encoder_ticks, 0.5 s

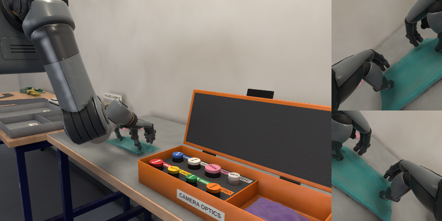R joints 5 25 -54 96 -30 -51 71, 498 -51 29, 24 2 -97, 97 10 24, 41, tips 17 18 124, 26 75 125, 6 75 125, -13 40 67. L joints 57 48 -113 101 -18 -56 126, 506 92 29, 25 -4 -97, -96 12 -25, 40, tips 17 -18 123, 26 -75 124, 6 -75 124, -13 -40 66. Torso joints 821. Camera -159 -885 397, 67 71 -21, 73 -68 0
2101,2336,1430,3142,1709,1473,2851,41,17,18,124,26,75,125,6,75,125,-13,40,67,2692,2599,758,3197,1848,1408,3487,40,17,-18,123,26,-75,124,6,-75,124,-13,-40,66,821

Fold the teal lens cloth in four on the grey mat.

2101,2332,1430,3128,1702,1483,2858,41,17,18,124,26,75,125,6,76,125,-13,40,66,2687,2593,760,3186,1844,1412,3489,40,17,-17,124,26,-75,124,6,-74,124,-13,-40,66,821
